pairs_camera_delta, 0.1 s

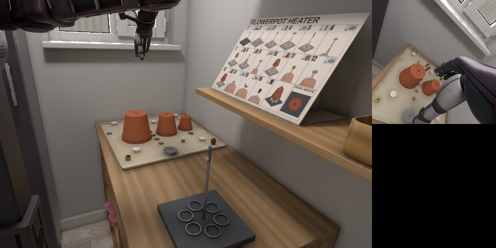R -171 -251 845, -5 93 37, -33 -36 87, 81, tips 13 -10 103, 18 89 104, 3 90 105, -11 90 102, -24 88 86. Base. Camera 1319, 5 -93 -37

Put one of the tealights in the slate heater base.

position x=-1 y=-2 z=+6 rotation rx=+0.1 ry=-0.9 rz=-2.4 | base forward=+0 left=+0 turn_left=+0.0
